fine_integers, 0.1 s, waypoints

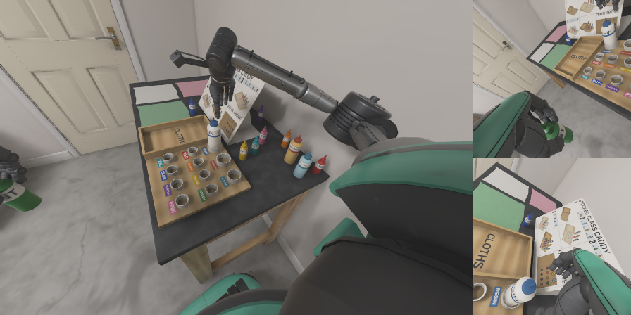R 565 -294 209, 1 -1 -100, 85 -52 2, 66, tips 14 6 124, 21 87 126, 4 87 125, -12 88 122, -28 90 109. L 444 170 245, 1 0 -100, -91 42 -1, 24, tips 15 -26 125, 21 -64 126, 4 -65 125, -12 -59 122, -28 -61 109. Base. Head -35 40. Camera 121 -47 485, 55 -43 -71, -56 -82 7
56490,-29444,20950,27226,15303,86,6629,1444,594,12428,2116,8724,12574,363,8721,12512,-1246,8766,12173,-2786,8964,10910,44423,16977,24537,-16854,26433,-98,2417,1545,-2569,12451,2143,-6429,12558,444,-6543,12506,-1231,-5860,12167,-2774,-6058,10920,0,0,0,-6022,6990

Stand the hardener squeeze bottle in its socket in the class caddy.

53804,-32651,21473,27056,15577,-45,6698,1459,551,12420,2112,8742,12573,366,8740,12515,-1243,8785,12173,-2780,8927,10854,44350,16866,24519,-16863,26469,-95,874,1507,-2992,12357,2060,-6173,12478,370,-6393,12496,-1234,-5900,12170,-2764,-6150,10923,8,-16,6,-6057,6986
